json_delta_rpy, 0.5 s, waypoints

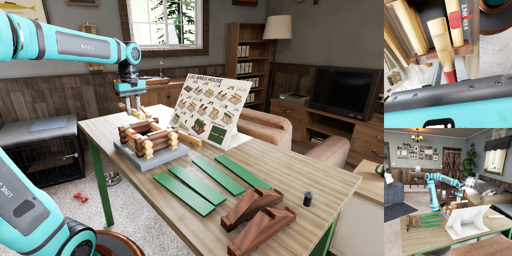R 407 169 161, 0 1 -100, -100 0 0, 28. Camera 77 -614 405, 59 72 -37, 77 -64 -2

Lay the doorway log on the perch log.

{"arm": {"position": {"x": -33.7, "y": -94.4, "z": -13.4}, "rotation": {"roll": -0.5, "pitch": 0.0, "yaw": 0.0}, "grip": 0.23}}
